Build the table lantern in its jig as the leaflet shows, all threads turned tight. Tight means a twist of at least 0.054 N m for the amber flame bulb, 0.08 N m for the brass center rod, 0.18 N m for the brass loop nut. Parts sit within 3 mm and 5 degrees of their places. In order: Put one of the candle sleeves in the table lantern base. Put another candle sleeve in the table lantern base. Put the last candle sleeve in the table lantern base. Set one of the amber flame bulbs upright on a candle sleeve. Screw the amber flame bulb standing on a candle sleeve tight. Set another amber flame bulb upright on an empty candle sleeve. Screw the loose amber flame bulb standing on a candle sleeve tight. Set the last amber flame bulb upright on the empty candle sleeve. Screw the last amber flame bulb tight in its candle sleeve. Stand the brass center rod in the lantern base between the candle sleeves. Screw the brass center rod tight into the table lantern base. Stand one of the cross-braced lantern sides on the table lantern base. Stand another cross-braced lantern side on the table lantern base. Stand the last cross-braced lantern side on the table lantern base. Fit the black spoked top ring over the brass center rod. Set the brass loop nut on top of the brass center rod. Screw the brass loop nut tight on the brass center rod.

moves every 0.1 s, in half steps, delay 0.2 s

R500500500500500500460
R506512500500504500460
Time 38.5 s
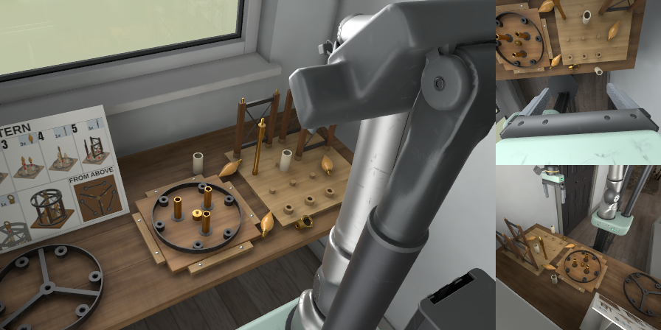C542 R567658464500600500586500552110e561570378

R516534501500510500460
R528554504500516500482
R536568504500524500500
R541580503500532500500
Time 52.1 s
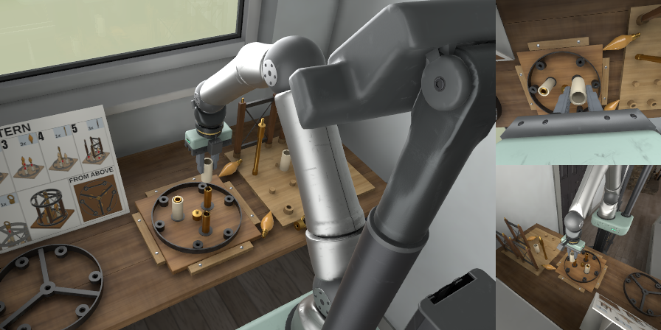C542 R495706468500600500586500552028e530589407

hold
hold
hold
R500506500
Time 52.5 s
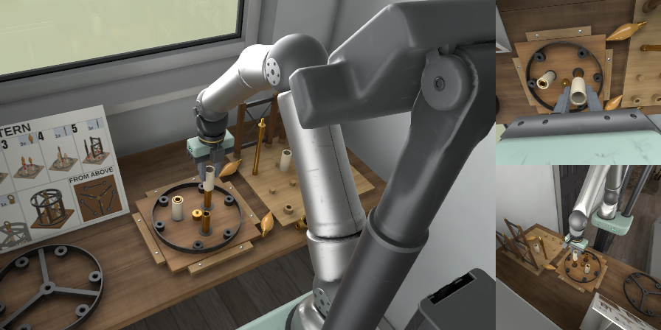C542 R496708465500600500586500552028e530589407

R500510500499500498500
R500514500
R499514502
R500512500
R500516500
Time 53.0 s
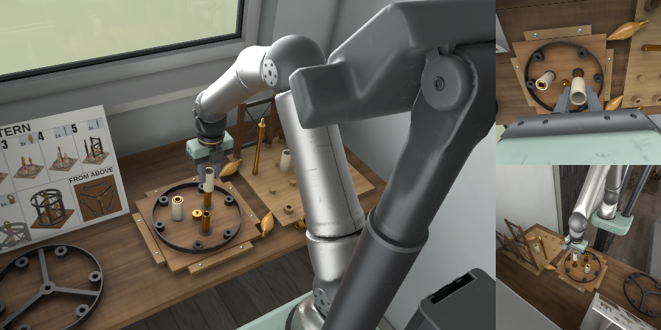C542 R496711465501600499586500552028e529590409

R500536500
R500554500
R500554500
R500544500
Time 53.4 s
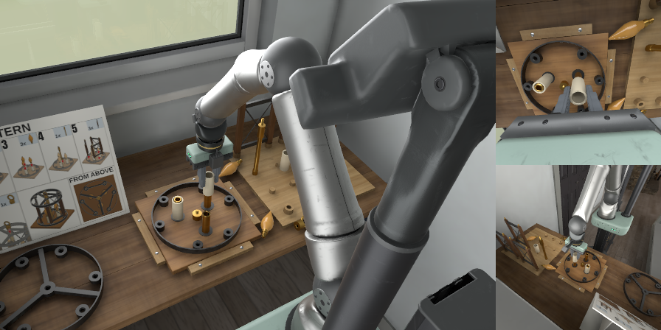C542 R496717465501600499586500552028e527594412

R500532500
R500520500
R500512500
R500508500
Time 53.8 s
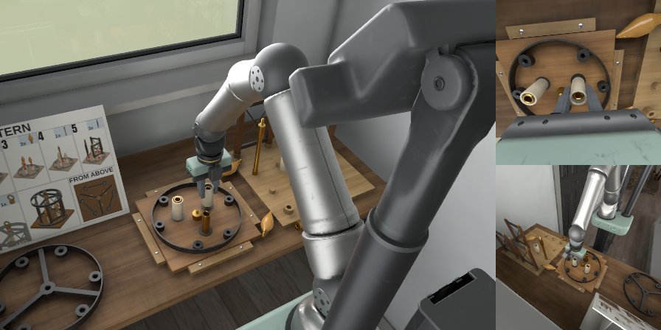C542 R496726465501600499586500552028e525598416

R500504500
hold
hold
R500502500500500500518
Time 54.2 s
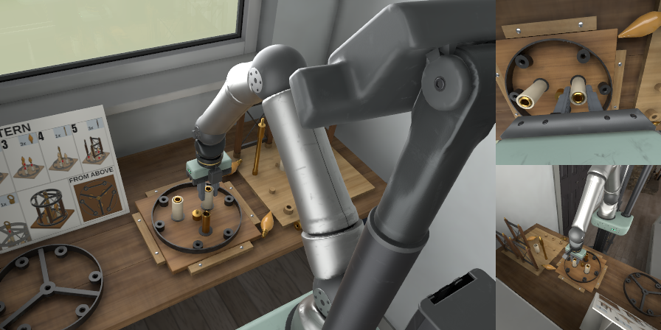C542 R496727465501600499586500552028e524598416

hold
hold
hold
R500486500
R500464500
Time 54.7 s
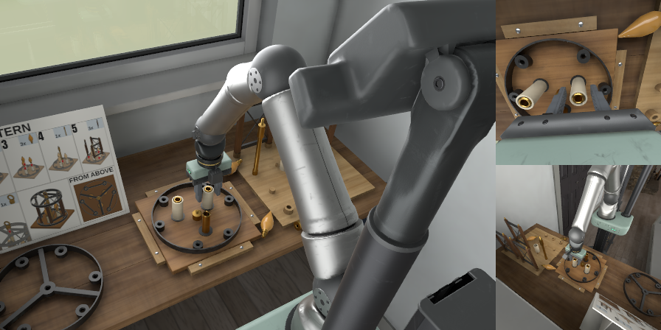C542 R496727465501600499586500552046e524598416

R508448502500502500506
R521444508
R543452519502508501500
R570464531502514501500
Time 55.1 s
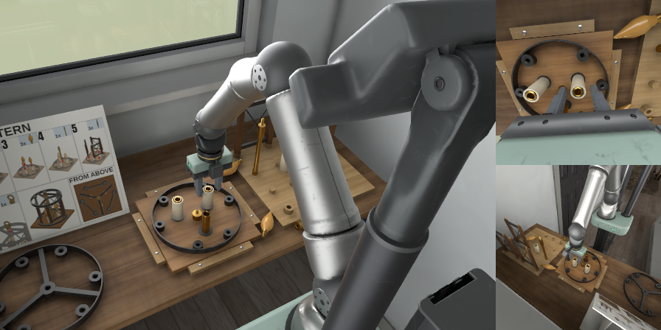C542 R497719465501600499586500551052e528593412

R589474538504520499500
R595478540504524499500
R593478539506528500500
R595480540506528500500
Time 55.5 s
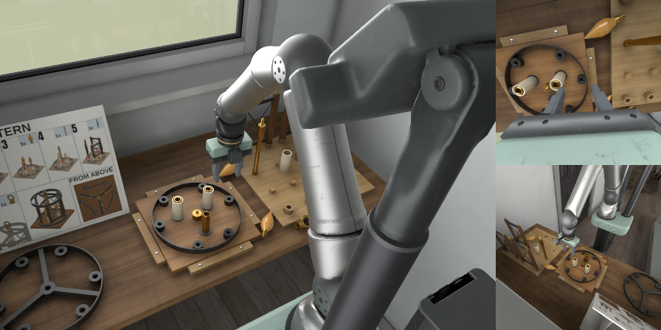C542 R513711472501600502591498540052e536589411

R592482541506530500500
R591484545506530502500
R587490552506530502500
R580496563506528502500
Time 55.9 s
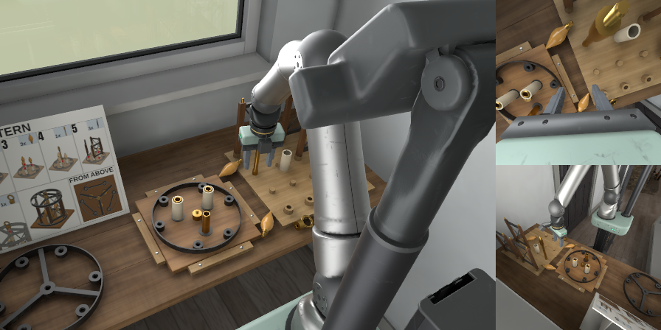C542 R533707481501600506598498519052e544588412

R566508573506526502500
R547520582506526502500
R529528579506522500500
R517532570506518500500
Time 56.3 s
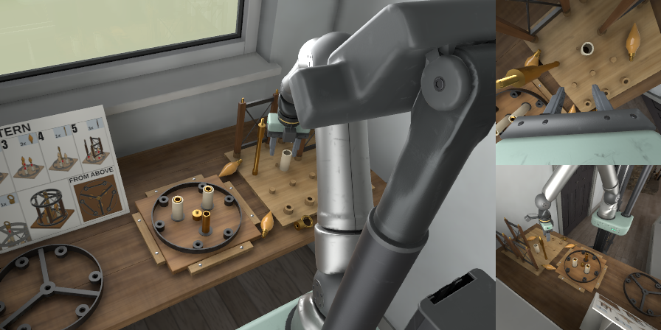C542 R549707496501600510600499498052e548594421

R512534553504512501500
R507536533502508501500
R504528516
R500512506502502501500
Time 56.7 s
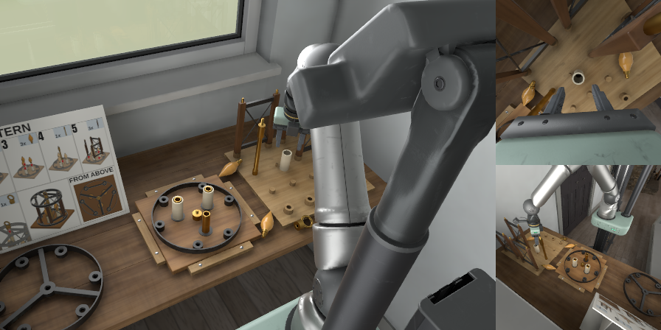C542 R553715510502599512599499486052e548604430

R499502502
hold
hold
R500518500
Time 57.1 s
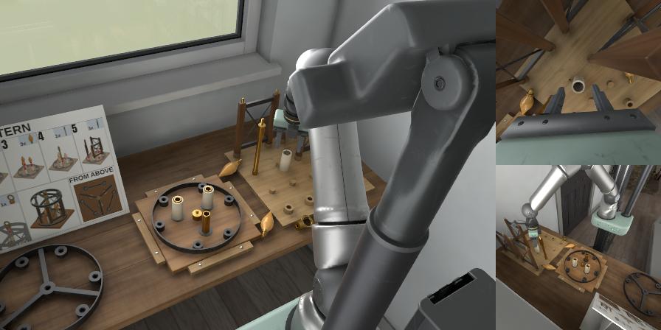C542 R553717511502599513599500484052e548605431

R499538502
R501546502
R501538502
R500528500
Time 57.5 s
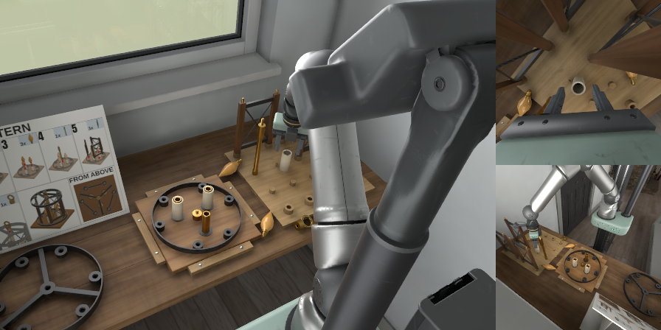C542 R553723511502599513599500484052e548609433

R500520500
R500512500
hold
hold
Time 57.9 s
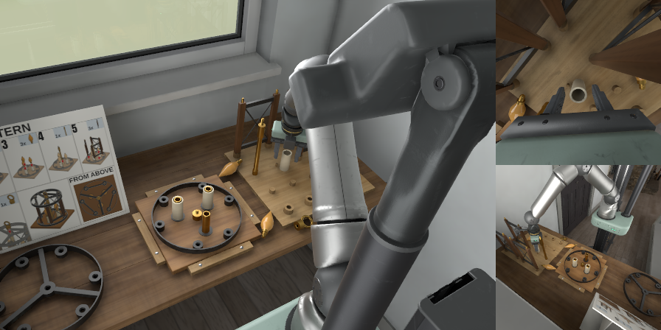C542 R553728512502599513599500484052e548612435

R500498500500500500469
hold
hold
hold
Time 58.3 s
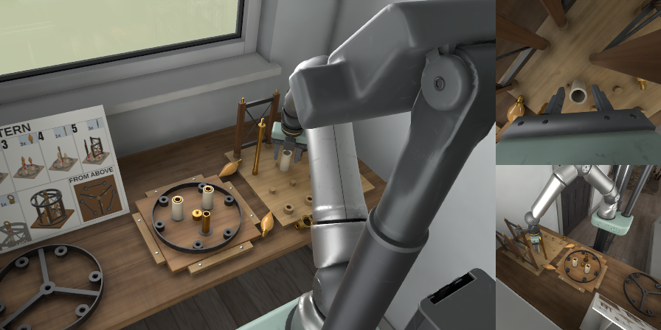C542 R553729512502599513599500484036e548611435

hold
R500500500500500500492
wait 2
R501476498
R499454489500502500500
R493446460500506500500
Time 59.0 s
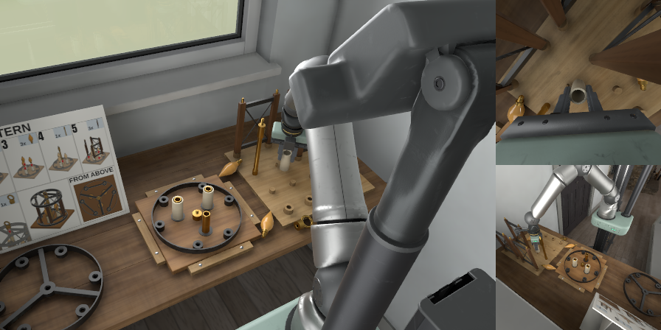C542 R553727512502599513599500484028e548610434

R487452430498512499500
R478458410498516499500
R470464404498518499500
R455470406500520500500
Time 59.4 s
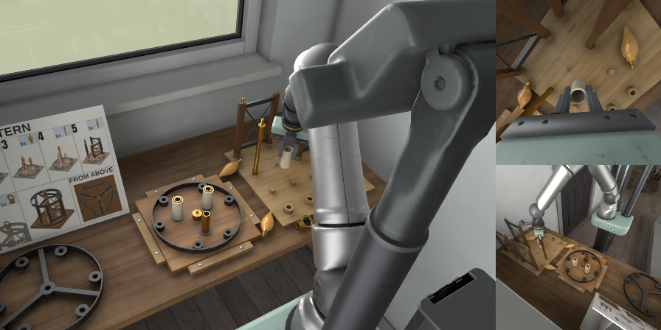C542 R550716498503599513597500476028e545597423

R440474412500522500500
R429478421498522499500
R421482427498522501500
R417486428499522502500
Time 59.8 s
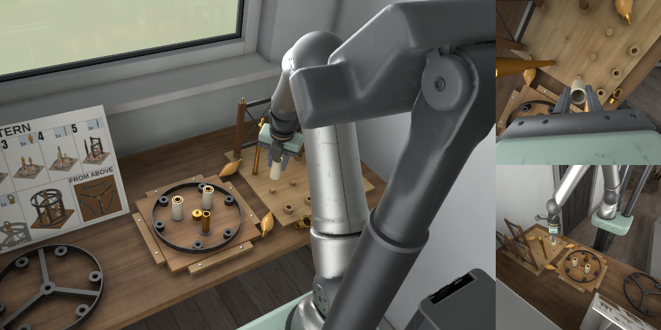C542 R538710479505599512592500461028e537587408

R416486430500522500500
R416488430498520499500
R418488430498520499500
R418490430500518500500
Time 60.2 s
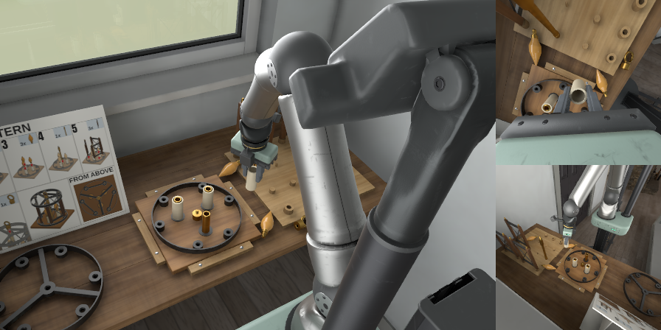C542 R520707463507599511585500447028e528583396

R420492433500514500500
R429496442500510500500
R440500449
R457512462500502500500
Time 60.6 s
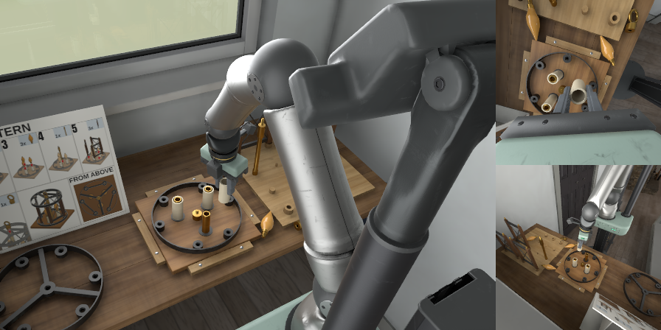C542 R503705449508599510578500438028e521581385

R471524477
R486518490
R497506497
R500500500
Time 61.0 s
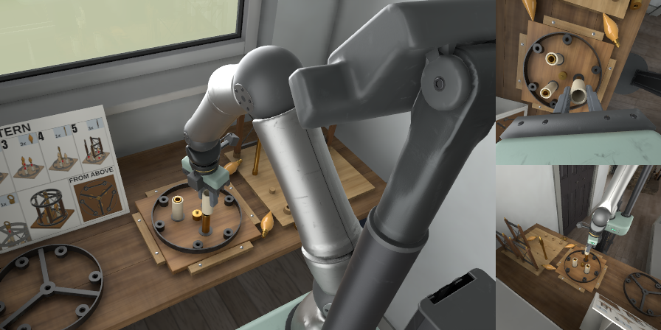C542 R496709443509599510577500437028e517582382

hold
hold
R500504500499500502500
R500510500
R502512499
